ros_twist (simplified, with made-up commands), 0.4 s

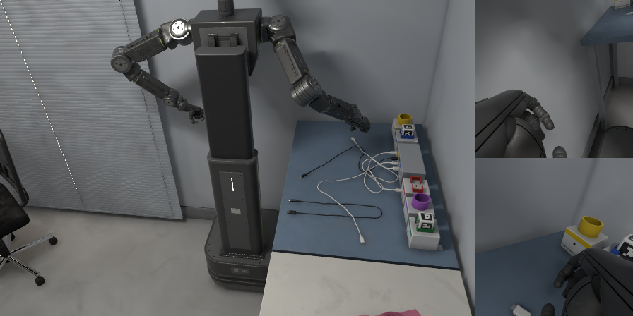R 105 -554 80, 38 22 -90, 49 -87 0, 12, tips 14 22 90, 15 57 91, 6 37 63, -9 34 56, -18 33 50. L 131 221 75, -21 -27 -94, -79 62 0, 13, tips 14 -21 90, 15 -58 91, 6 -37 62, -8 -33 55, -18 -33 50. Base. Camera -1623 -438 1152, 79 22 -58, 20 -98 -9

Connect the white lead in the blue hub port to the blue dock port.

right_twist: {linear: {x: 0.013, y: 0.010, z: -0.071}, angular: {x: 0.00, y: -0.01, z: -0.18}}
right_gripper: {position: 0.012}
right_thumb: {thumb_x: 0.000, thumb_y: 0.000, thumb_z: 0.000}
right_index: {index_x: 0.000, index_y: 0.000, index_z: 0.000}
right_middle: {middle_x: 0.000, middle_y: 0.000, middle_z: 0.000}
right_ring: {ring_x: 0.000, ring_y: 0.000, ring_z: 0.000}
right_little: {little_x: 0.000, little_y: 0.000, little_z: 0.000}
left_twist: {linear: {x: 0.000, y: 0.000, z: 0.000}, angular: {x: 0.00, y: 0.00, z: 0.00}}
left_gripper: {position: 0.013}
left_thumb: {thumb_x: 0.000, thumb_y: 0.000, thumb_z: 0.000}
left_index: {index_x: 0.000, index_y: 0.000, index_z: 0.000}
left_middle: {middle_x: 0.000, middle_y: 0.000, middle_z: 0.000}
left_ring: {ring_x: 0.000, ring_y: 0.000, ring_z: 0.000}
left_little: {little_x: 0.000, little_y: 0.000, little_z: 0.000}
cmd_vel: {linear: {x: 0.000, y: 0.000}, angular: {z: 0.000}}
